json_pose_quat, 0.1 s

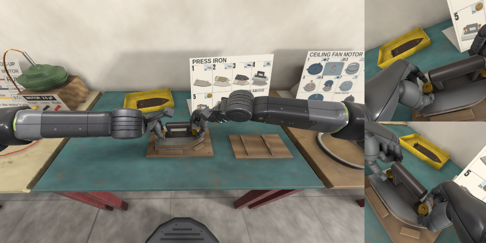R 491 -52 70, -15 25 -96, 88 47 -2, 13, tips 14 27 124, 16 67 125, 7 44 66, -10 41 58, -22 41 53. L 483 85 72, 5 -28 -96, -98 -19 0, 15, tips 16 -26 124, 15 -69 125, 7 -43 69, -9 -40 61, -21 -39 55. Base. Head 0 37. Camera 164 1 480, 68 0 -73, 0 -100 0
{"right": {"position": [0.491, -0.052, 0.070], "rotation": [0.127, -0.512, -0.847, -0.068], "gripper": 0.013, "thumb": [0.014, 0.027, 0.124], "index": [0.016, 0.067, 0.125], "middle": [0.007, 0.044, 0.066], "ring": [-0.010, 0.041, 0.058], "little": [-0.022, 0.041, 0.053]}, "left": {"position": [0.483, 0.085, 0.072], "rotation": [0.094, 0.763, -0.629, 0.113], "gripper": 0.015, "thumb": [0.016, -0.026, 0.124], "index": [0.015, -0.069, 0.125], "middle": [0.007, -0.043, 0.069], "ring": [-0.009, -0.040, 0.061], "little": [-0.021, -0.039, 0.055]}, "base": [0.000, 0.000, 0.000], "head": [0.000, 0.649]}

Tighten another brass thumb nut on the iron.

{"right": {"position": [0.493, -0.053, 0.071], "rotation": [0.136, -0.378, -0.914, -0.055], "gripper": 0.010, "thumb": [0.015, 0.029, 0.125], "index": [0.015, 0.065, 0.126], "middle": [0.007, 0.044, 0.074], "ring": [-0.010, 0.040, 0.066], "little": [-0.021, 0.039, 0.060]}, "left": {"position": [0.483, 0.083, 0.071], "rotation": [0.063, 0.897, -0.417, 0.132], "gripper": 0.009, "thumb": [0.015, -0.030, 0.124], "index": [0.015, -0.064, 0.125], "middle": [0.007, -0.044, 0.075], "ring": [-0.010, -0.040, 0.066], "little": [-0.021, -0.039, 0.059]}}
